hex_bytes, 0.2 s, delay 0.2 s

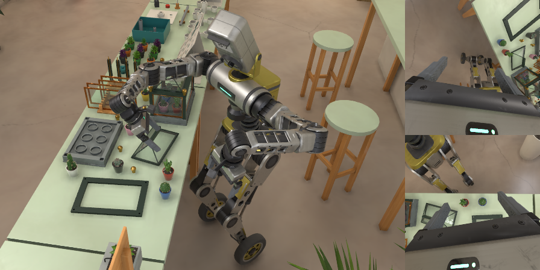R -140 1004 1126, 58 81 5, 9 0 -100, 110. L 93 934 854, -15 97 21, -55 -26 79, 110. Base. Camera 1315, 2 66 75, 100 -4 0

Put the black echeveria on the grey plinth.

7FD7FA7FC8008008000008048107FE80080080000087C7FE826
